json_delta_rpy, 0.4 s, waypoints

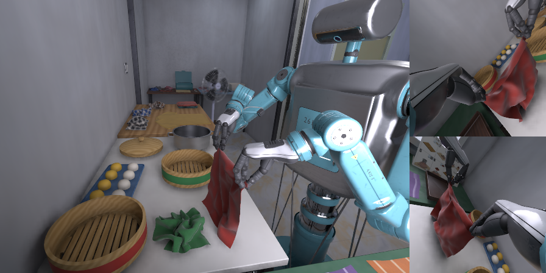R 471 -106 1003, 28 15 -95, 83 45 31, 0, tips 13 44 125, 22 44 124, 3 49 126. L 523 101 1003, 26 -18 -95, -79 53 -32, 0, tips 14 -38 126, 21 -48 125, 7 -50 126. Base. Camera 793 428 1274, -41 -84 -36, -90 42 3

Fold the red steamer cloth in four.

{"right": {"position": {"x": 17.6, "y": -16.3, "z": 45.1}, "rotation": {"roll": 2.1, "pitch": -3.7, "yaw": -3.2}, "thumb": {"thumb_x": 6.0, "thumb_y": 30.7, "thumb_z": -13.9}, "index": {"index_x": -3.3, "index_y": -14.4, "index_z": -7.5}, "middle": {"middle_x": 2.0, "middle_y": -11.5, "middle_z": -6.3}}, "left": {"position": {"x": 19.6, "y": -8.1, "z": 45.3}, "rotation": {"roll": -2.5, "pitch": -3.8, "yaw": 3.1}, "thumb": {"thumb_x": 4.3, "thumb_y": -32.6, "thumb_z": -14.9}, "index": {"index_x": -2.8, "index_y": 18.8, "index_z": -9.3}, "middle": {"middle_x": -1.7, "middle_y": 10.7, "middle_z": -5.7}}, "base": {"forward": 0.0, "left": -0.2, "turn_left": 0.0}}
